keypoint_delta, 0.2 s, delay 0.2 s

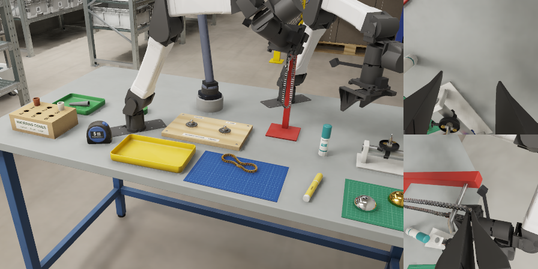R 256 298 1107, 71 50 49, 37 -86 35, 4. L 465 474 1100, -2 100 -3, 90 3 43, 75. Camera 590, 0 47 89, 100 -1 0

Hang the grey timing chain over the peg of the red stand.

R510503515487518494486528493 L500500500
